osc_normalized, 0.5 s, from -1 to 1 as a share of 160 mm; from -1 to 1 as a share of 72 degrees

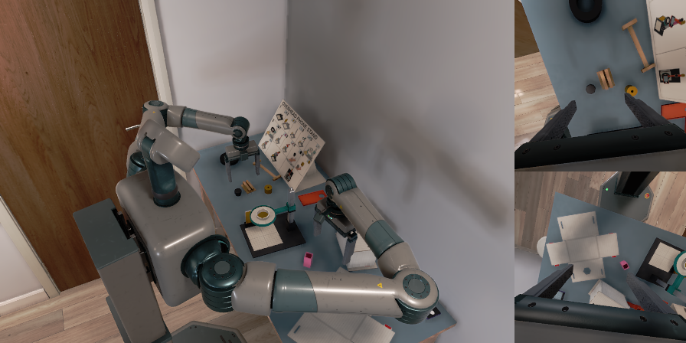R 489 -184 272, 0 0 -100, 0 100 0, 128. L 523 408 122, 3 -1 -100, 96 -27 3, 115. Base. Camera -147 -739 1317, 41 63 -66, 83 -56 -2

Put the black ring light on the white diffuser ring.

[0.000, 0.000, 0.000, 0.000, 0.000, 0.000, -1.00, 0.192, 0.700, -0.166, -0.006, 0.008, 0.178, -0.90, 0.000, 0.000, 0.000]
